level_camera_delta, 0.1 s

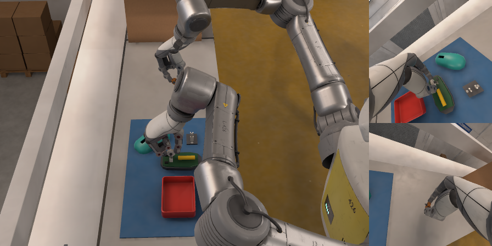R -38 824 1086, 19 97 -12, -81 23 54, 7, tips 16 35 134, 17 68 135, 7 48 70, -11 45 62. L -46 843 808, 22 97 5, 97 -23 3, 7, tips 16 -34 134, 17 -67 135, 7 -48 69, -11 -45 62. Camera 891, -1 68 73, 100 1 0

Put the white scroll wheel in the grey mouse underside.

R500500499500500500493t500506498i500495498m500500500r500500500 L500504499512500500493t501493498i501506498m500501501r500500501
